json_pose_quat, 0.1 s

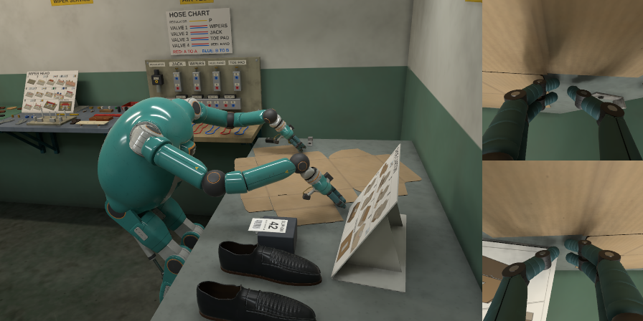R 803 -187 22, 63 22 -74, -33 95 0, 8, tips 0 -13 145, 12 11 145, -12 12 146. L 609 402 23, 63 20 -75, -31 95 -1, 12, tips 0 15 145, 12 -12 146, -12 -14 146. Base. Camera 771 -1537 735, -22 90 -37, 97 22 -6
{"right": {"position": [0.803, -0.187, 0.022], "rotation": [0.352, -0.154, 0.921, 0.060], "gripper": 0.008, "thumb": [0.000, -0.013, 0.145], "index": [0.012, 0.011, 0.145], "middle": [-0.012, 0.012, 0.146]}, "left": {"position": [0.609, 0.402, 0.023], "rotation": [0.351, -0.151, 0.923, 0.051], "gripper": 0.012, "thumb": [0.000, 0.015, 0.145], "index": [0.012, -0.012, 0.146], "middle": [-0.012, -0.014, 0.146]}, "base": [0.000, 0.000, 0.000]}

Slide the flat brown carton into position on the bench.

{"right": {"position": [0.792, -0.190, 0.021], "rotation": [0.350, -0.150, 0.923, 0.059], "gripper": 0.014, "thumb": [0.000, -0.015, 0.146], "index": [0.012, 0.017, 0.147], "middle": [-0.012, 0.015, 0.147]}, "left": {"position": [0.603, 0.392, 0.023], "rotation": [0.347, -0.149, 0.925, 0.050], "gripper": 0.015, "thumb": [0.000, 0.016, 0.146], "index": [0.012, -0.019, 0.148], "middle": [-0.012, -0.015, 0.146]}}
